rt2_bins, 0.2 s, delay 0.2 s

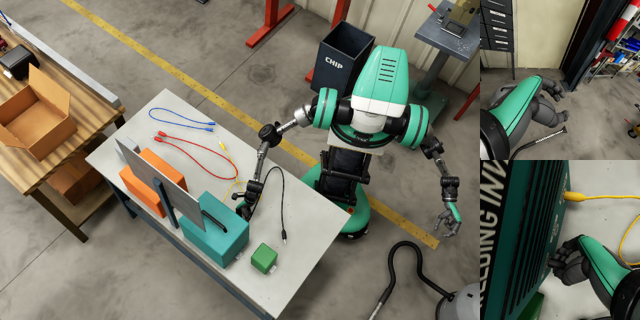R 577 -457 61, 74 30 -60, -30 -64 -70, 14, tips 15 34 123, 24 62 124, 6 64 125, -10 41 57, -21 41 52. L 444 403 195, 71 -41 -57, -51 -86 0, 28, tips 15 -26 124, 24 -68 125, 6 -69 126, -10 -40 66, -21 -39 60. Base. Camera 1249 -288 1936, -47 -13 -87, -25 97 -1

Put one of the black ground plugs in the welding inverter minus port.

0 131 127 128 128 128 128 255 128 128 128 128 128 128 128 128 128 128 129 127 128 129 127 128 128 128 128 128 128 181 128 128 128 128 128 128 128 128 128 128 128 128 128 128 128 128 128 128
